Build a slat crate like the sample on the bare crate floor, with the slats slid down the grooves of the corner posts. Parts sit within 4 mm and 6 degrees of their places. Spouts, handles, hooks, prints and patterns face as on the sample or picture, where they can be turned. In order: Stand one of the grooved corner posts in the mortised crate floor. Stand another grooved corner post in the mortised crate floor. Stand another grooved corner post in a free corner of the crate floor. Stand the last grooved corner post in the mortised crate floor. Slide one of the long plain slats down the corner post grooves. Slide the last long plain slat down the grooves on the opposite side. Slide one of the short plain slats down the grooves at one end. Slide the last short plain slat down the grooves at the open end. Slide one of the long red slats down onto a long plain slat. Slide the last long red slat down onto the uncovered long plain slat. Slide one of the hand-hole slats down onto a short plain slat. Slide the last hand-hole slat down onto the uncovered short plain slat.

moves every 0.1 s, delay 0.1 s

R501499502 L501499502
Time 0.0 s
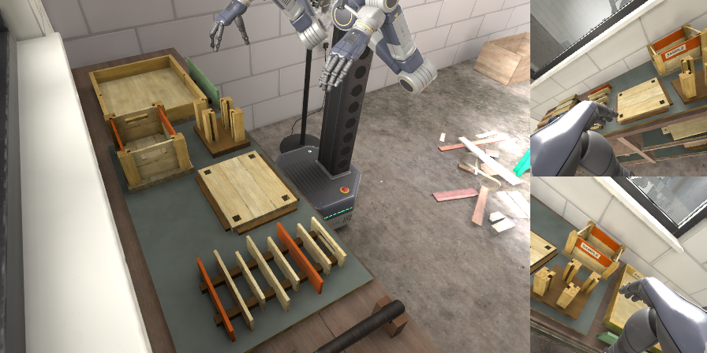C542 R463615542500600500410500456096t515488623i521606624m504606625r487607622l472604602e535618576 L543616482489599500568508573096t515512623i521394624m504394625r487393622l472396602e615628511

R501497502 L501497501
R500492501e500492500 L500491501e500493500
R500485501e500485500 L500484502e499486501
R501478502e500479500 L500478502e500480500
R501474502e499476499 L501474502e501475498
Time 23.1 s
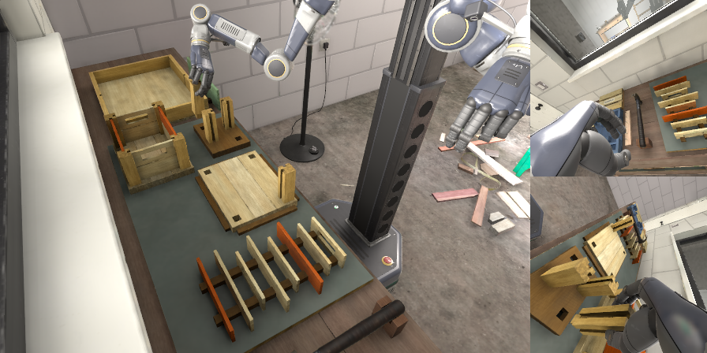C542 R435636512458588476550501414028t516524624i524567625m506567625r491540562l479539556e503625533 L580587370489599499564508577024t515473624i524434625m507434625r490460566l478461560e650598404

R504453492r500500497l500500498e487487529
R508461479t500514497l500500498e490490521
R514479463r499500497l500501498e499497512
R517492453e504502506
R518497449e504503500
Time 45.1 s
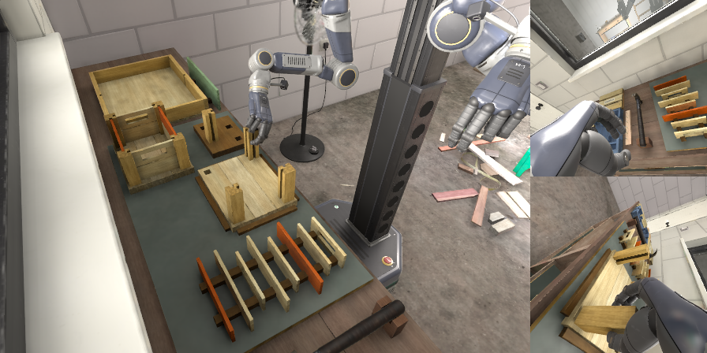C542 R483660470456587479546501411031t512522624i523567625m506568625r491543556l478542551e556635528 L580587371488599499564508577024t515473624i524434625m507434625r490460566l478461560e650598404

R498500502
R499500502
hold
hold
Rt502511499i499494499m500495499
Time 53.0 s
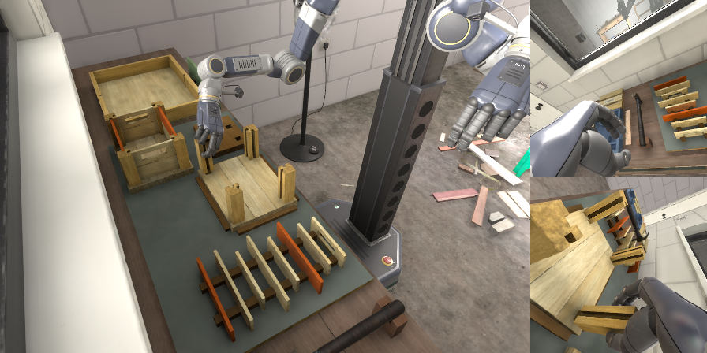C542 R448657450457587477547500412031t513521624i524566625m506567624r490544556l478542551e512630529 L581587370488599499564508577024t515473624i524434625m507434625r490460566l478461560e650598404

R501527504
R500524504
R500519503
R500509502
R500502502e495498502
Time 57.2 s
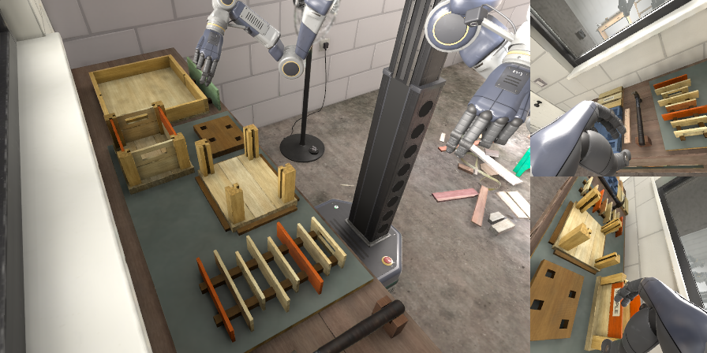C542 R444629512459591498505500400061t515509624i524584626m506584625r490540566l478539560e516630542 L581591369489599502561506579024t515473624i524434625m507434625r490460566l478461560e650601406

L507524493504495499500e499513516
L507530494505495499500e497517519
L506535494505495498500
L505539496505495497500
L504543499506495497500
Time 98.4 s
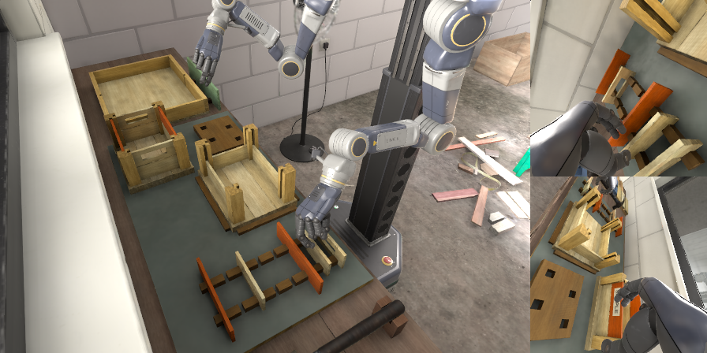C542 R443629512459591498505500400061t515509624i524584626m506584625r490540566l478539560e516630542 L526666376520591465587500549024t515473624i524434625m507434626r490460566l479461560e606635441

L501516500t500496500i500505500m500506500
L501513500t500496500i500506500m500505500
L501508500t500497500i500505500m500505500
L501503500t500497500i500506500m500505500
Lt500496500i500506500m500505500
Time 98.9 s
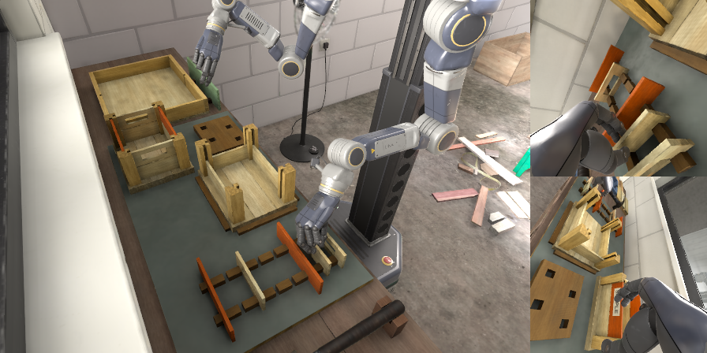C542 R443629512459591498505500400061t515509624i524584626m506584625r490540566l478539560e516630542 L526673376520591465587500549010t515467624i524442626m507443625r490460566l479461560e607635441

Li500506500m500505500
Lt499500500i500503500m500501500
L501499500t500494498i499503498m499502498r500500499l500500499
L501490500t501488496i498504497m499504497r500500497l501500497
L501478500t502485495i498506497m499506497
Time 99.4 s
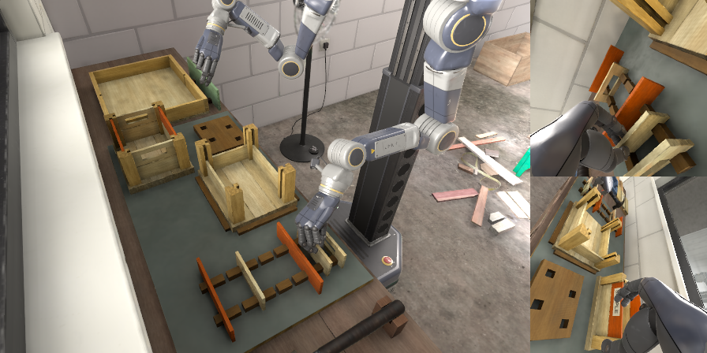C542 R443629512459591498505500400061t515509624i524584626m506584625r490540566l478539560e516630542 L526673376520591465587500549005t515466624i524446626m506446625r490460566l478461559e607635441

L501466500r500500497
L500459501500501500500t501487496i499507498r500500497l501500497
L497458506500506500500m500506497
L493461510500511500500r500500497
L490465513500515500500r500500497l500500498
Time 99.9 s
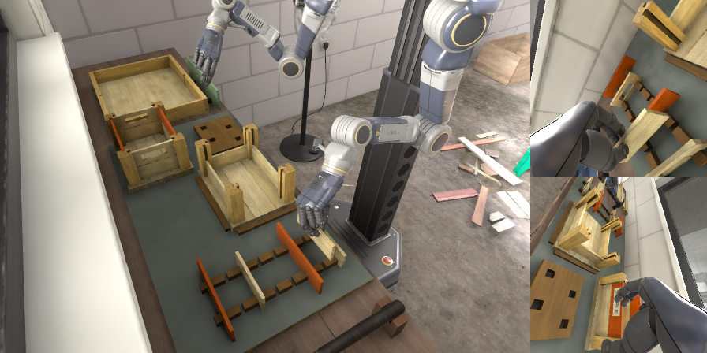C542 R443629512459591498505500400061t515509624i524584626m506584625r490540566l478539560e516630542 L524653378517591463590501544004t515464624i524446626m506446625r490460561l479461555e600636441

L489469514500518500500
L488471515500518500500i498507497r500499497l500500498
L488472515500518501500
L488477515500518501500
L489483515500518500500r499499499l500499499e479499502
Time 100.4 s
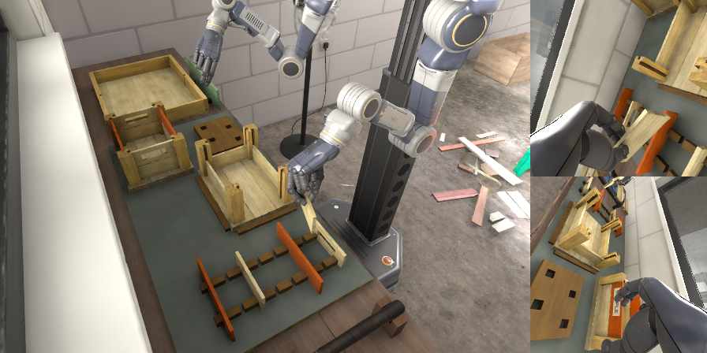C542 R443629512459591498505500400061t515509624i524584626m506584625r490540566l478539560e516630542 L516636385503591460599501511003t515464624i524446625m507446625r490459557l479461552e590636439

L488490515500518500500
L488496515500518501500
L489499514500518501500r500499499l500499499
L488500514500518501500
L488500514500518500500
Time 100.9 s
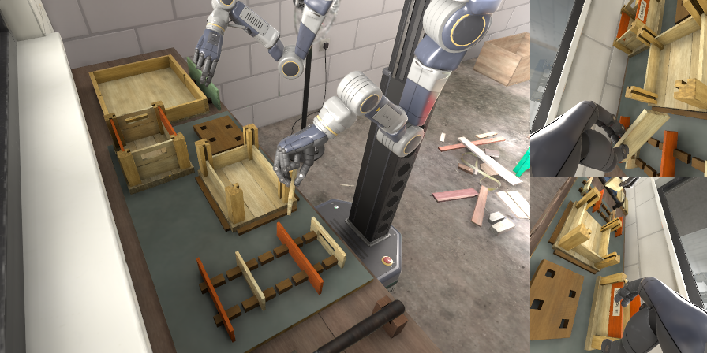C542 R443629512459591498505500400061t515509624i524584626m506584625r490540566l478539560e516630542 L508633394489591461597502476003t515464624i524446625m507446625r490458556l478459551e583635439

L489500515500519500500
L488500515500519501500
L488500514500518501500
L489500514500518501500
L488500514500518501500
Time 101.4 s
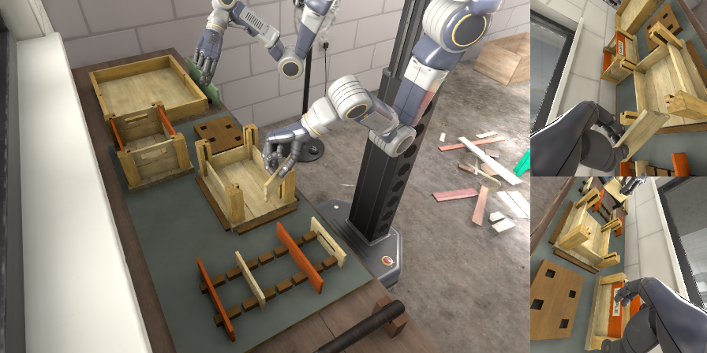C542 R443629512459591498505500400061t515509624i524584626m506584625r490540566l478539560e516630542 L500633402475591467583502444003t515464624i524446625m507446625r490458556l478459551e577634438

L488500514500518500500
L488500513500518500500
L488500513500518501500
L489500513500517501500
L492502510501513500500
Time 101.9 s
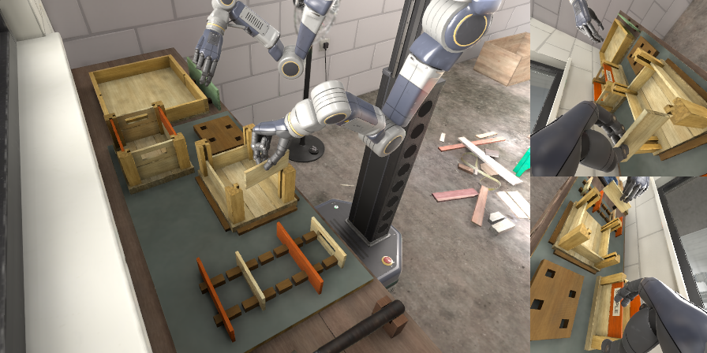C542 R443629512459591498505500400061t515509624i524584626m506584625r490540566l478539560e516630542 L492634410464591477558503419003t515464624i524446625m507446625r490458556l478459551e569632435

L495504507501509500500
hold
hold
L501499500
hold
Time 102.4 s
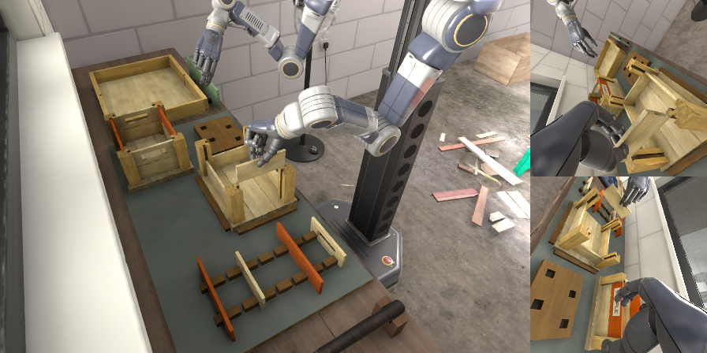C542 R443629512459591498505500400061t515509624i524584626m506584625r490540566l478539560e516630542 L490635413462591482549503413003t515464624i524446625m507446625r490458556l478459551e567631435

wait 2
L502503501497501501500
L502506501495501502500
L502506501
L502505500
L501504500
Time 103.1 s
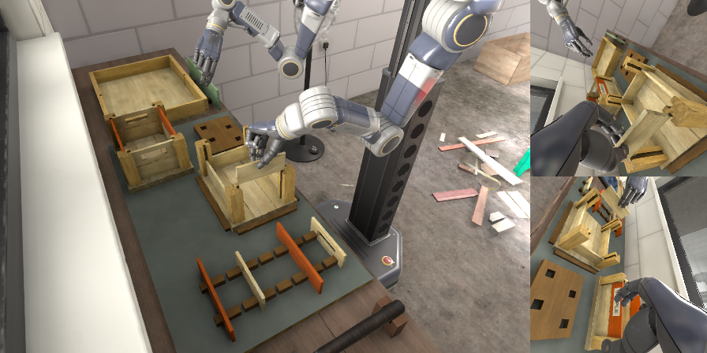C542 R443629512459591498505500400061t515509624i524584626m506584625r490540566l478539560e516630542 L490637413460589479548500412003t515464624i524446625m507446625r490458556l478459551e570632436

L501504500
L502503500
L503503501
L502503500
L501502500501500499500
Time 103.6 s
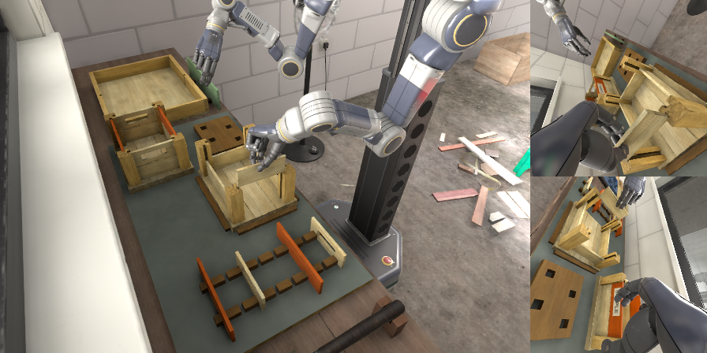C542 R443629512459591498505500400061t515509624i524584626m506584625r490540566l478539560e516630542 L490639413460589479548500412003t515464624i524446625m507446625r490458556l478459551e572633436

L500502499501500498500
L500502499501500498500
hold
hold
hold
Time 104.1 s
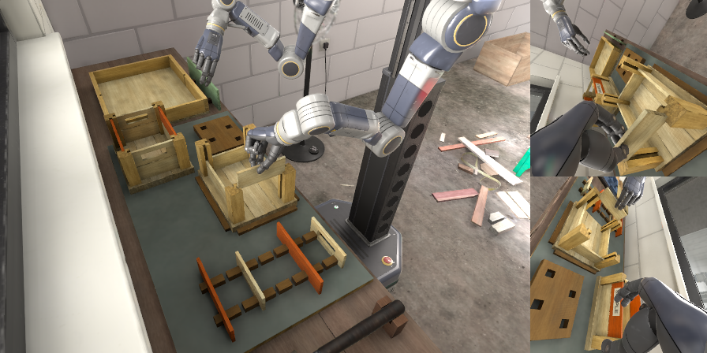C542 R443629512459591498505500400061t515509624i524584626m506584625r490540566l478539560e516630542 L490640413463591480548500412003t515464624i524446625m507446625r490458556l478459551e570632436

L501508500
L501518500500500499500
L501525500
L501528500501500499500
L501530500501500499500
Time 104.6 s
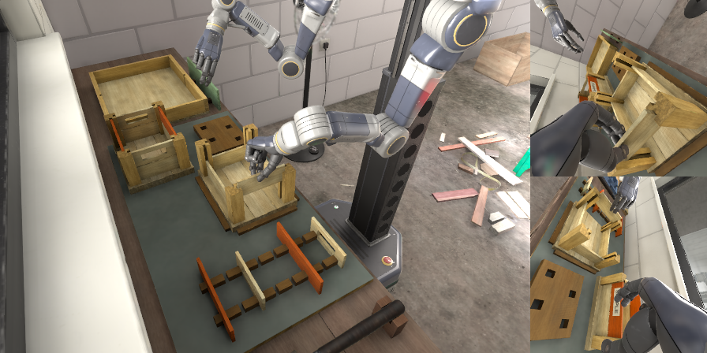C542 R443629512459591498505500400061t515509624i524584626m506584625r490540566l478539560e516630542 L490651413464591481548500412003t515464624i524446625m507446625r490458556l478459551e575634436

L501530499501501499500
L501530500501501499500
L500528500500500499500
L500522500
L501514500500500500500
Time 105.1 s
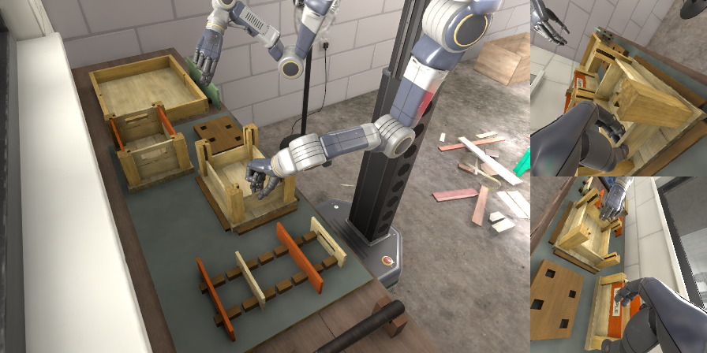C542 R443629512459591498505500400061t515509624i524584626m506584625r490540566l478539560e516630542 L490667413466592482547500412003t515464624i524446625m507446625r490458556l478459551e578634437

L502506500
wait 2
L501502500t502490497i499505498m499504498r500499500
L501501500t501497499i500502499m500501499r500499500
Lt500501500i500499500m500499500r500501500
Lt500502500i500498500m500498500r500501500
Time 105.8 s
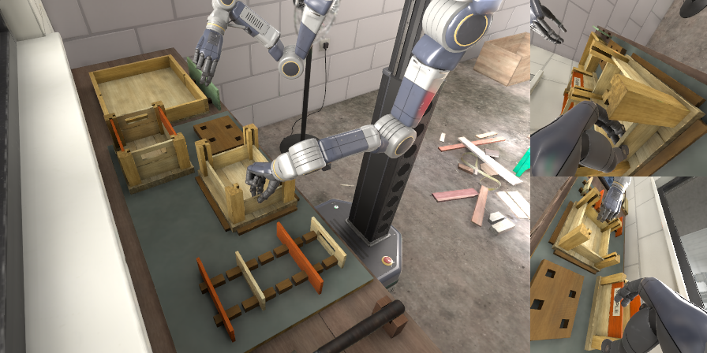C542 R443629512459591498505500400061t515509624i524584626m506584625r490540566l478539560e516630542 L490668413466592482547500412005t515466624i524446625m506446625r490457556l478459551e579634437

L501499500t500503500i500496500m500497500e496499503
L502496500t500504500i500496500m500496500
L501487500t500508500i500490500m500490500r500500503l500500503
L501477500t500504500r500501503l500501503
L501463500r500501507l501502506
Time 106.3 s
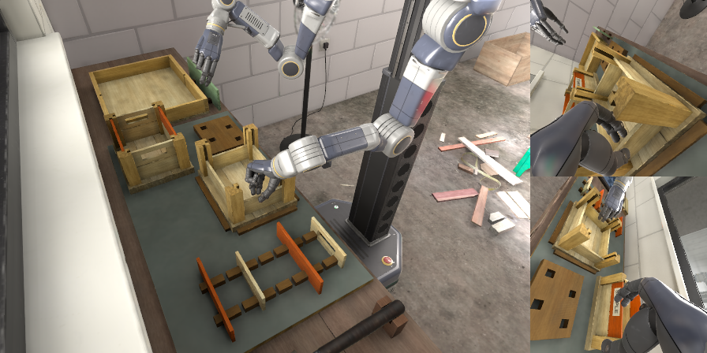C542 R443628512459591498505500400061t515509624i524584626m506584625r490540566l478539560e516630542 L490663413466592482547500412021t515473624i524436625m506436625r490458558l478459553e577634438

L501453499l500501504
L500449497500498500500l500500503
L499452494500495500500r500500502l500500502
L496469487500490500500t500501500r500500502
L493488481499484500500r500500502
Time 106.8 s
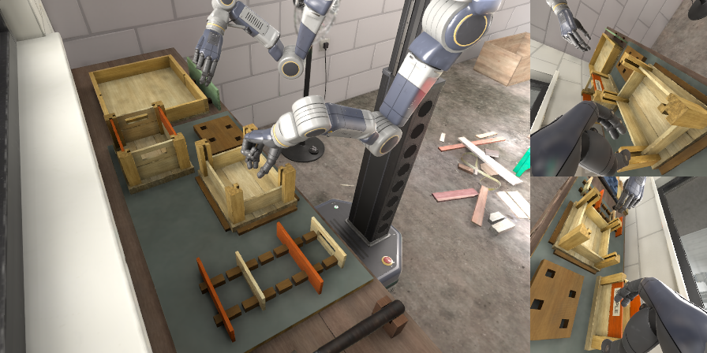C542 R443629512459591498505500400061t515509624i524584626m506584625r490540566l478539560e516630542 L489639410467592479554500416023t515472624i524434625m506434625r490459564l478461558e567631435

L493498478499482500500l501500501
L493500478499482500500l501500501
L492501477499481500500
L492501478499482501500
L492501478499482501500r500501501e494497503
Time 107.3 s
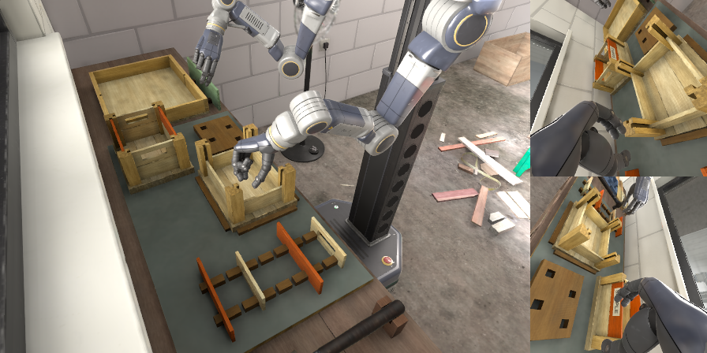C542 R443629512459591498505500400061t515509624i524584626m506584625r490540566l478539560e516630542 L484639397477592468580499440024t515473624i524434625m506434625r490459565l479461559e565630435

L492500478499482501500
L492500478499482501500
L492501478499482500500
L491500478499482500500
L492500477499482501500
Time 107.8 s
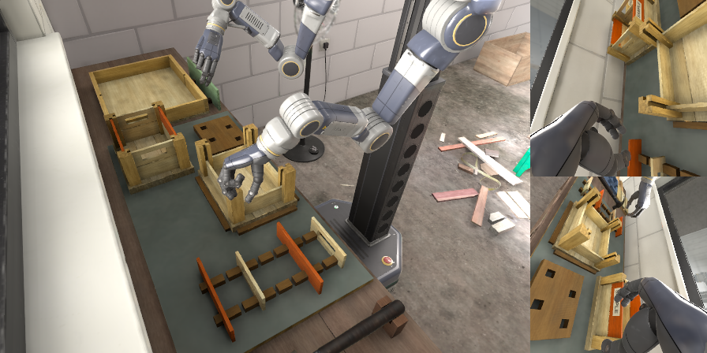C542 R443629512459591498505500400061t515509624i524584626m506584625r490540566l478539560e516630541 L480640384490591460596498472024t515473624i524434625m506434625r490460566l479461559e561628435

L492500477499482501500
L492501477499481500500
L492500478499481500500
L492500478498482501500
L492501477498482501500
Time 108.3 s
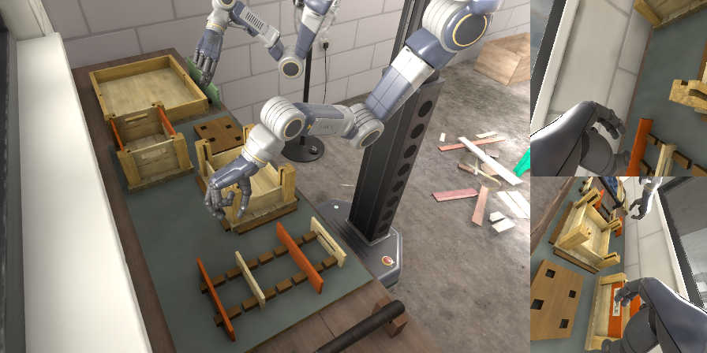C542 R443629512459591498505500400061t515509624i524584626m506584625r490540566l478539560e516630541 L475640371504590458600499507024t515473624i524434625m506434625r490460566l479461559e554624434

L492502476499482500500
L491507475499483500500
L490515473499483501500
L490525472499485501500
L491533473499488500500
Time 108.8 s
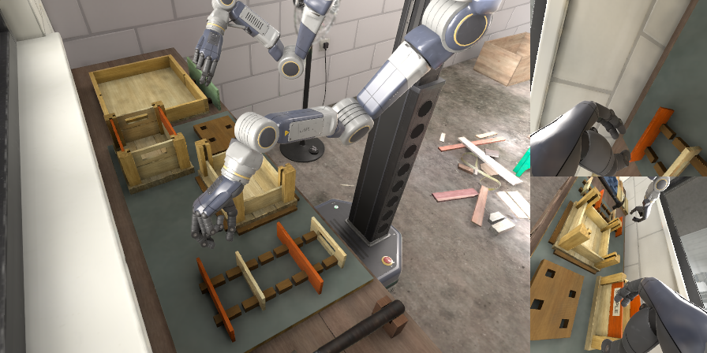C542 R443629512459591498505500400061t515509624i524584626m506584625r490540566l478539560e516630541 L470647356518590460592499539024t515473624i524434625m506434625r490460566l479461559e546618430

L493537476499492500500
L494537479499495501500
L495531484500496501500
L497522489500497501500
L500511494
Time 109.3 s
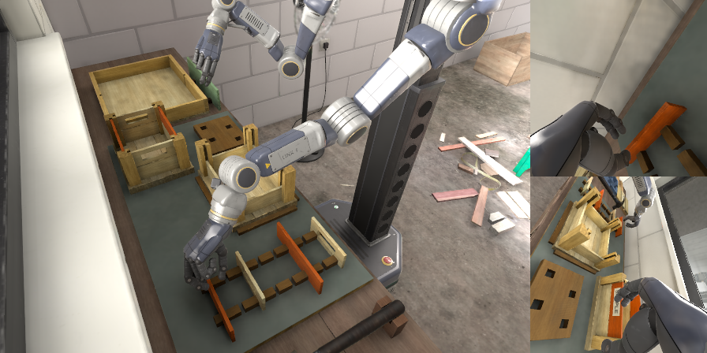C542 R443629512459591498505500400061t515509624i524584626m506584625r490540566l478539560e516630541 L467665346522590462587500549024t515473624i524434625m506434625r490460566l479461559e542613421

L501503499
hold
hold
L501508500t500497500i500504500m500503500
L501516500t500496500m500504500
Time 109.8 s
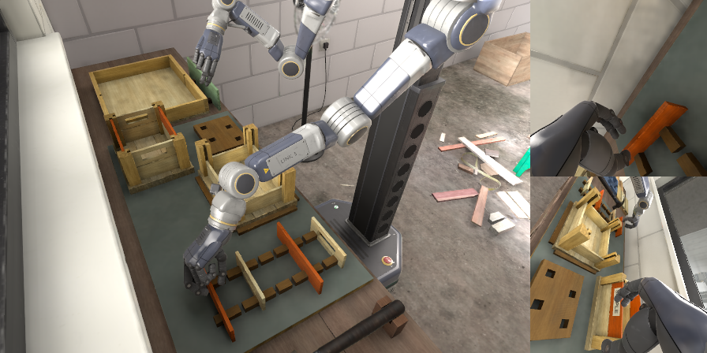C542 R443629512459591498505500400061t515509624i524584626m506584625r490540566l478539560e516630541 L466667345522590462587500549023t515473624i524435625m506435625r490460566l479461559e542612421

L501516500i500505500
L501513500t500497500i500505500m500504500
L502508500t500497500i500505500m500504500
Lt500497500i500505500m500504500
L502500500t500497500i500505500m500504500
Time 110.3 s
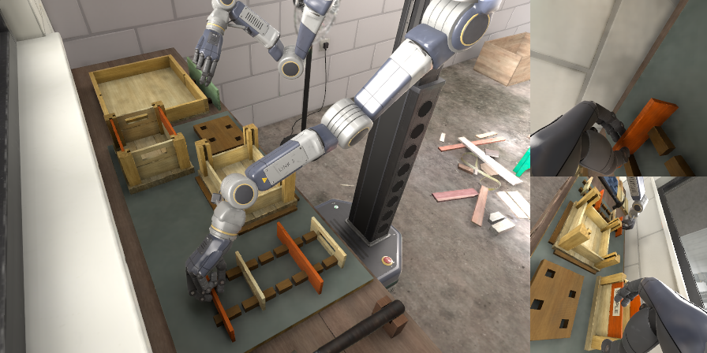C542 R443629512459591498505500400061t515509624i524584626m506584625r490540566l478539560e516630541 L466674345522590461587500549011t515467624i524442625m506441625r490460566l479461559e543612419

Lt500497500i500505500m500504500
Lt500497501i500505500m500504501
L501498500t500501500i500500499m500504500
L502490501m500505500
L502480501t500494498i499504499m500501499r500500499e497500507
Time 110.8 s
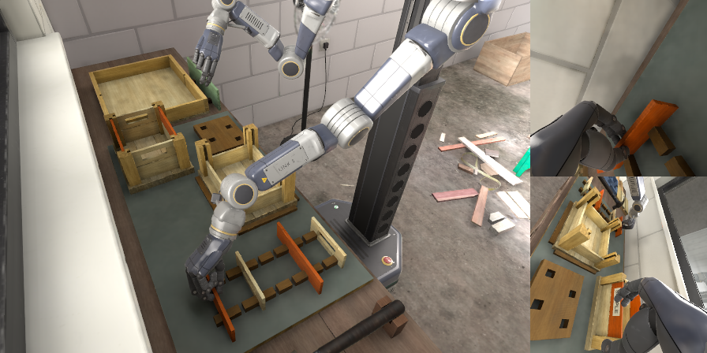C542 R443629512459591498505500400061t515509624i524584626m506584625r490540566l478539560e516630541 L466672345522590462587500549007t515467625i524445625m506446626r490460566l479461559e543612419

L501468500t501487497i499507499m500502498r500500498l500500498e495498509
L501460502t501482495i498509498m499504497r500500497
L501458510i498509497m499506497r500500497l501500497
L501459519m499508496r500500497
L500462529t502486495r500500497l501499498
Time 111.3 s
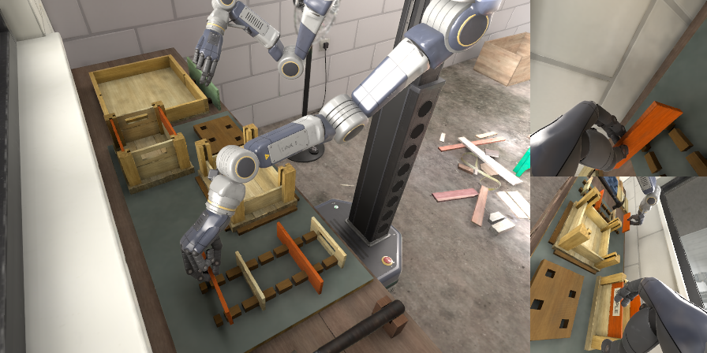C542 R443629512459591498505500400061t515509624i524584626m506584625r490540566l478539560e516630542 L466652349521590461587500549003t514464624i524447626m506445625r490460563l479461556e541613426

L499465536t503486495r500500497l500500498
L499467539
L499470540r500500497l500500498
L499477544
L499485547499500500500
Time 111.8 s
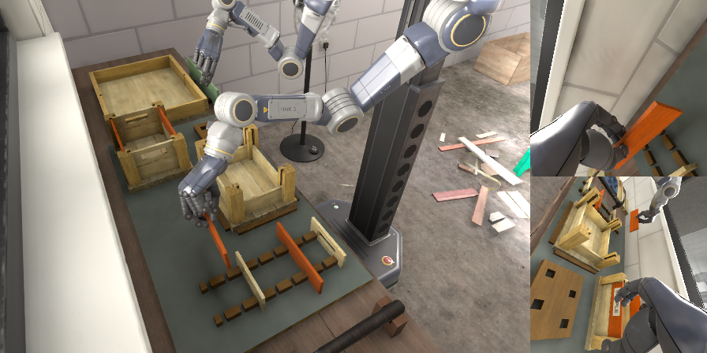C542 R443629512459591498505500400061t515509624i524584626m506584625r490540566l478539560e516630542 L464635371521590461587501549003t515464624i524447626m506446625r491460559l479460553e541614437

L499492549i497509496r500499498l500499498e504503523
L498498550e505502522
L498500550e506502519
L499500550500501500500m500506497r499499499l500499499e505501518
L499500550
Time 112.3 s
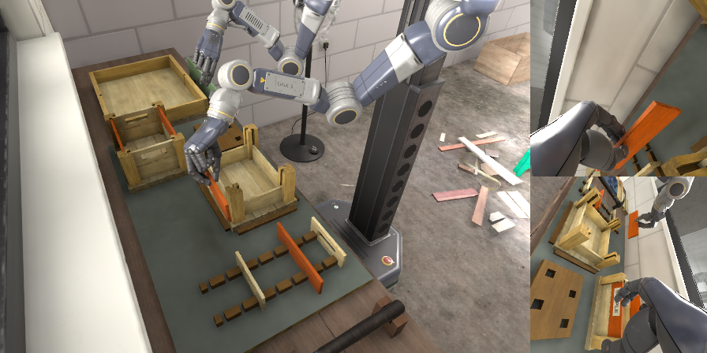C542 R443629513459591498505500400061t515509624i524584626m506584625r490540566l478539560e516630542 L462633399521589460587502548003t515464624i523447626m506446625r490459557l479459551e545616449

L499500549500500500500
L499501549r500498499
L499501546500500500500
L499502535
L500503524
